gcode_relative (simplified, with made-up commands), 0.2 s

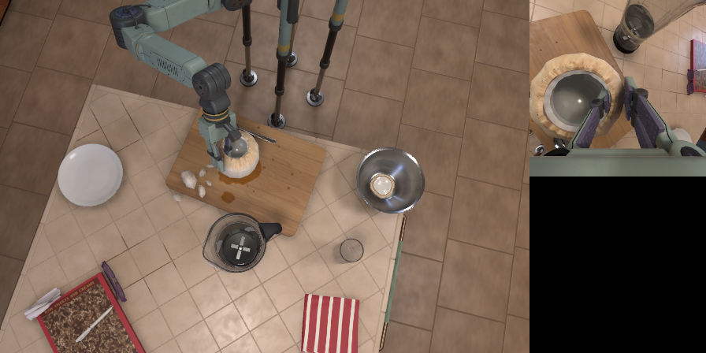R 531 493 186, 25 50 -83, 94 10 33, 21. Camera 601 824 1335, -12 -20 -97, -86 51 0

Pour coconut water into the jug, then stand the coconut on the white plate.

G91 G1 X7.4 Y13.9 Z33.9 A2.2 B-2.5 C0.3 S10.6
